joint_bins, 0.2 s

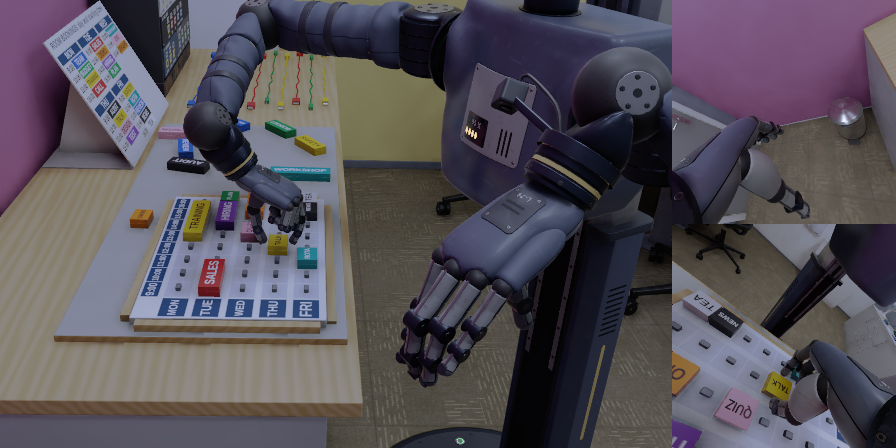R joints 86 61 -105 114 -63 82 74, 336 -241 50, 0 0 -100, -88 47 0, 21, tips 15 22 124, 15 71 125, 7 45 63, -10 43 56, -22 42 51. L joints 77 86 -51 126 81 -82 39, 440 360 276, 0 0 -100, -100 0 0, 96, tips 15 12 123, 21 -106 124, 4 -106 125, -13 -107 122, -28 -104 102. Torso joints 653. Base. Camera 790 743 638, -44 -77 -46, -88 48 3

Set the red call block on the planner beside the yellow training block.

133 130 131 130 132 135 129 76 128 125 128 128 130 128 128 126 134 128 127 131 128 127 130 128 128 128 128 128 128 128 255 128 128 128 128 128 128 128 128 128 128 128 128 128 128 128 128 128 128 128
